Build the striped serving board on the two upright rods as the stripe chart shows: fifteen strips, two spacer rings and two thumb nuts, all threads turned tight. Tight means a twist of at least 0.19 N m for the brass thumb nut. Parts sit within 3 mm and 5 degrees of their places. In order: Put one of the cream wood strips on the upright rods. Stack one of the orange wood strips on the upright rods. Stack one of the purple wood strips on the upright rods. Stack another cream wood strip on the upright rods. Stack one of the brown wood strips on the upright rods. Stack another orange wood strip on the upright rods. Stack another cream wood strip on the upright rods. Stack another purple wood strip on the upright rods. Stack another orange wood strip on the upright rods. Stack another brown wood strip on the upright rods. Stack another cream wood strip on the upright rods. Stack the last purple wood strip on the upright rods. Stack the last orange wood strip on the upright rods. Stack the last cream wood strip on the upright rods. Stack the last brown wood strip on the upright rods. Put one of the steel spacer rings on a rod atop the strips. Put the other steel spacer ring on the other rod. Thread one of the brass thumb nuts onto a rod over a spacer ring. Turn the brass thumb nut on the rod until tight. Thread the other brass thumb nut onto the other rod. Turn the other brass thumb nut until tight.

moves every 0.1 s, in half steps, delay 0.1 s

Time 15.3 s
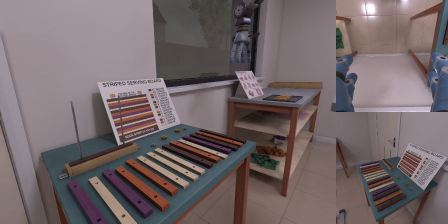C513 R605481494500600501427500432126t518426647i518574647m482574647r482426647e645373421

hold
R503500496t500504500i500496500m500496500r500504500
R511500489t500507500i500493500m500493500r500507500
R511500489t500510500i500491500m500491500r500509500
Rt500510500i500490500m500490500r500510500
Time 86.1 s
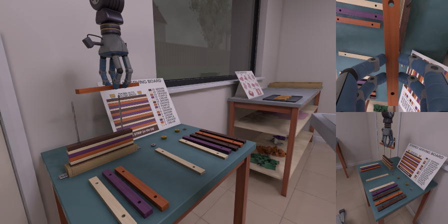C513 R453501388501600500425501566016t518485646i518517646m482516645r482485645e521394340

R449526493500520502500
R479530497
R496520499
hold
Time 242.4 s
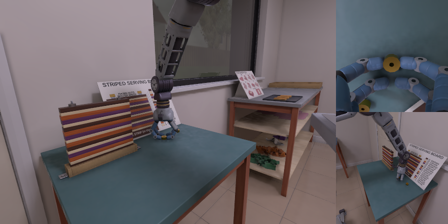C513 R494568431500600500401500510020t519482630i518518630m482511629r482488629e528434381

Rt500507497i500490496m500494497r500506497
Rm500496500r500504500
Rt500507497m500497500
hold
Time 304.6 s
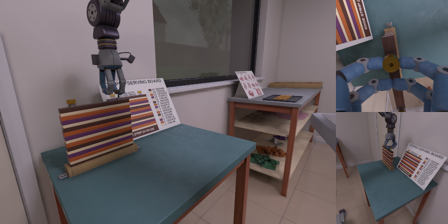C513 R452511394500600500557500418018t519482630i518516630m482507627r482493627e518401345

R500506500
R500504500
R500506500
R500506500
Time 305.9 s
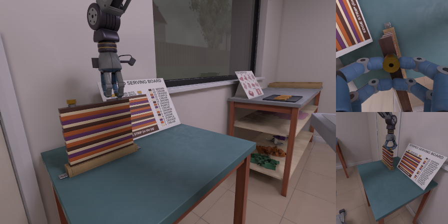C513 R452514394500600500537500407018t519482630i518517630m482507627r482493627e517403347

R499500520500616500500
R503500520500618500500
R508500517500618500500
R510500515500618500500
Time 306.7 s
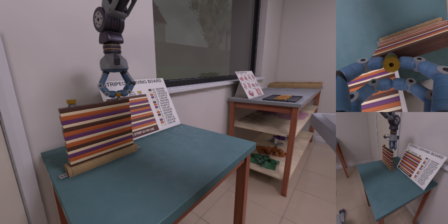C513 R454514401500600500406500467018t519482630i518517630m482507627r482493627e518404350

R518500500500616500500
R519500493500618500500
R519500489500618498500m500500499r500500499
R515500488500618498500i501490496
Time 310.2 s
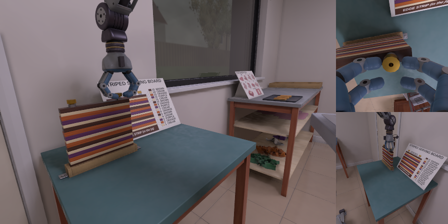C513 R459514393500600500576500565029t519478630i518522630m482521630r482479630e520398345

R508500515498388502500
R506500517500386500500
R503500520500386500500
R498500518500388500500
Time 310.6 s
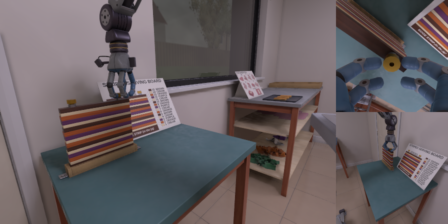C513 R461514396500600500503500600028t519478630i518522630m482522630r482478630e521398347

R494502517500388500500
R490500515500388500500
R488500516498388500500
R485500512498386500500
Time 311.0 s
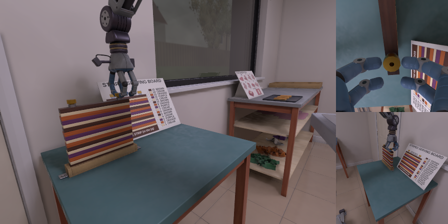C513 R459514400500600500429500570028t519478630i518522630m482522630r482478630e521400349

R483500508500386502500
R482500502500388502500
R482502500500388500500
R481500496500388500500
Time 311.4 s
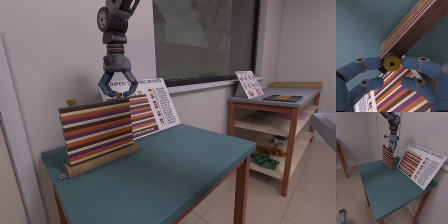C513 R456514401500600500400500494028t519478630i518522630m482522630r482478630e519403350

R483500492500388500500
R484500488500388500500
R486500488498388500500
R490500485498388500500
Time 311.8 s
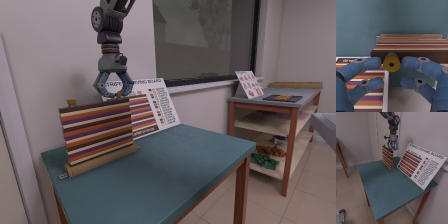C513 R452514399500600500437500423028t519478630i518522630m482522630r482478630e517404349

R494500483500386502500
R498500482500390502500
R502500486500408500500
R503500490500432500500
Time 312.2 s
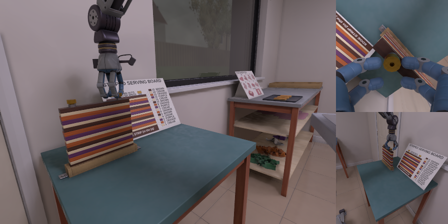C513 R451514396500600500512500401028t519478630i518522630m482522630r482478630e516404348

R503498494500462500500
hold
hold
hold
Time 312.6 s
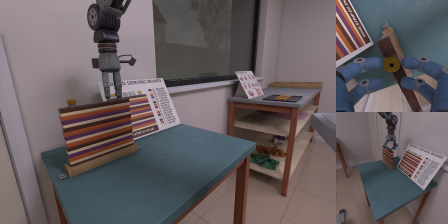C513 R452514395500600500535500406028t519478630i518522630m482522630r482478630e517403347

Rt500504500i500497500m500497500r500503500
Rt500505500i500495500m500495500r500505500
hold
Rt500503500i500495500m500495500r500505500
Rt500502499i500494498m500495498r500505498
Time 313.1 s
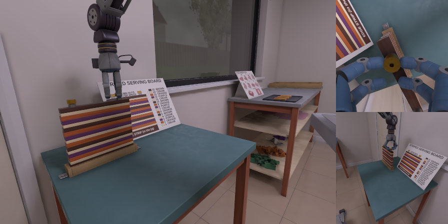C513 R452514395500600500535500406021t519482630i518519631m482517630r482483630e517403347

R498500500500504500500t500509494i500483490m500484490r500516490
R498500502500522500500t500516488i500474481m500476482r500524482
R497500506500542500500t499517489i500474481
R498498512500572500500t499518491i500474484m500486493r500515492
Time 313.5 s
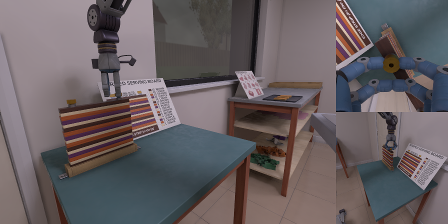C513 R451514395500600500524500403017t520483628i518516629m482506623r482494624e516403347

R500498516500598500500t499518491i500474484m500485492r500516492
R502498518500610500500t500519489i500472482m500483490r500517489
R506500517500612498500t500517490i500474484m500486491r500514490
R510500515500612498500t501513493i500479488m500490494r500510494
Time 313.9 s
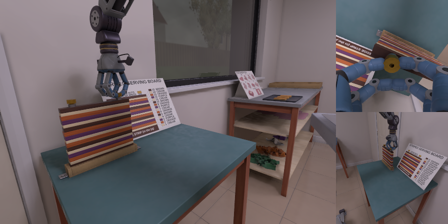C513 R452514399500600500455500410016t517484630i518516630m482506626r482494626e516404349

R514500512502614500500t501509495i500484492m500495498r500505497
R517500510502614500500t501506496i500488494m500499500r500501499
R519502506500612500500t500504497i500491496m500502501r500498501
R519502504500612500500t500503498i499493497m500504502r500497501
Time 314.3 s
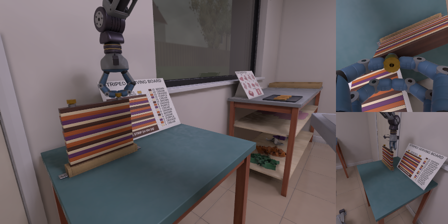C513 R455514401500600500404500473018t518483630i518517631m482506626r482493627e518404350

R518500500500612500500t500502499i499494498m500505502r500496502
R520500495500612498500i499495498m500505502r500496502
R519500491500614498500t500502500i499496499m500504502r500496502
R515502490500614500500i499497499
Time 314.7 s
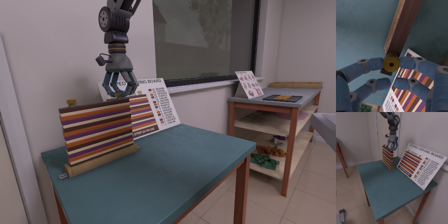C513 R459514400500600500421500561019t518482631i518517631m482512629r482489629e520401349

R512502486500612500500i499496498
R510502483500612500500t500504498i499494497m500498499r500501499
R508502481500612498500t500505497i499492496m500496498r500504498
R502500482500612498500t500506497i499491496m500495497r500505497
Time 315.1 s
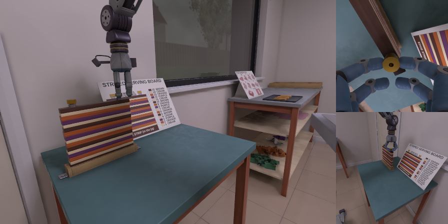C513 R461514397500600500491500600019t518482630i518517630m482511629r482489628e521399348

R498500482500614498500t501507496i499490495m500495497r500505497
R494500483502614500500i499490496
R490500485502612500500t500506497i499491496m500499500r500501500
R486500488500612500500t500505498i499492497m500501501r500499501
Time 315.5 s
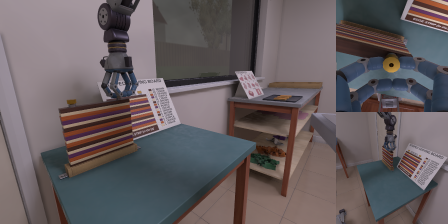C513 R459514393500600500568500574018t519483630i518517630m482507626r482493626e521398346

R485502490500614500500i499493497m500502501r500498501
R483500492500614500500t500503499i499494498m500503502r500497502
R481500496500608500500i499496499m500504502r500496502
R484502500500592498500t500502499i499496499m500504502r500496502
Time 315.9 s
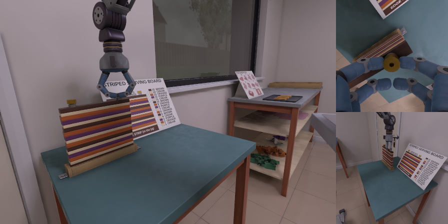C513 R456514392500600500599500510019t519483630i518517631m482509628r482490628e520398345

R488502502500570498500i499497498
R494502503500538500500i499496499
Rt500503498i499493497m500498499r500502499
R500500500500502500500t500505498i499490496m500495498r500505498
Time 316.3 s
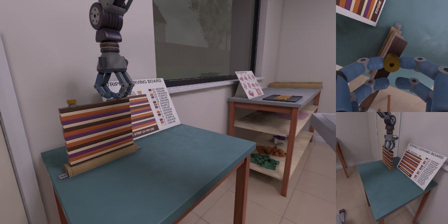C513 R454514392500600500595500468019t519482630i518517631m482512629r482488629e518400345

Rt500507497i499489495m500494497r500506497
Ri499489495m500495497r500505497
Rt500505498i499492497m500498499r500502499
Rt500501499i500497499m500501501r500499501
Rt500499500i500500501m500503502r500497502
Ri500501500m500503501r500497501
R500502500500498500500t500499500r500497501
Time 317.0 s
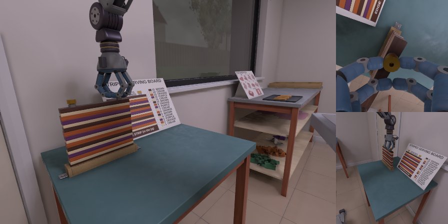C513 R454514392500600500595500468020t519481630i518518631m482509628r482491628e518400345

Ri500501499m500502500
R502500500500496500500t500496500i500503499m500504500r500496500
R504500499500480500500t500495500i500505500m500508501r500492501
R508500499500456500500t500497500m500509502r500491502
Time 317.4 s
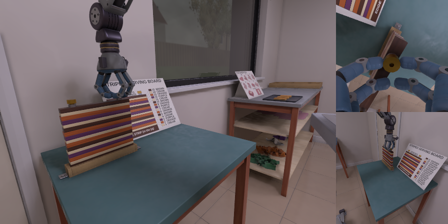C513 R455514392500600500595500470023t519480630i518519630m482511628r482488628e518400345

R512500498500426500500t499500500i500501500m500507502r500493502
R516500500500400502500i500499500m500505501
R519500504500386502500m500503501r500498501
R517500508498384500500
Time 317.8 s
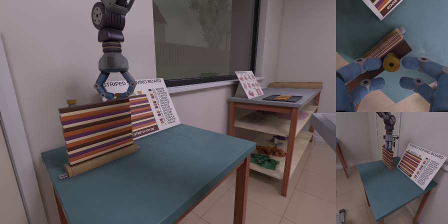C513 R457514392500600500598500520029t518478630i518523631m482520630r482480630e519399345

R513498510500384500500r500499500
R512500515500384500500r500499500
R510498517500384500500
R505502520498384500500
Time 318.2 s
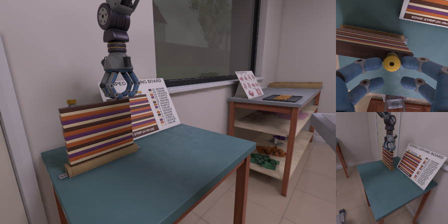C513 R460514394500600500549500587028t518478630i518522630m482522630r482479630e521398346

R500500518498384500500
R496500519500384500500
R494500517500384502500
R490502517498384502500
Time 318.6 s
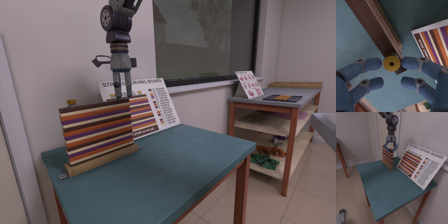C513 R460514398500600500457500590028t518478630i518522630m482522630r482478631e521400349

R486500514500384500500
R483500510500384500500
R483500506500384500500
R480502503500386500500
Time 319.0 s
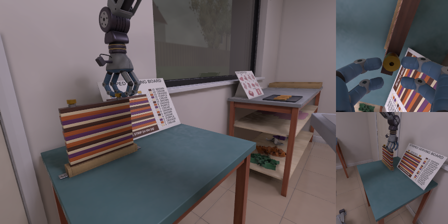C513 R458514401500600500407500537028t518478630i518522630m482522630r482478631e520402350

R479500497500386500500
R481498494498384502500
R485500492498384500500
R486500488500384500500
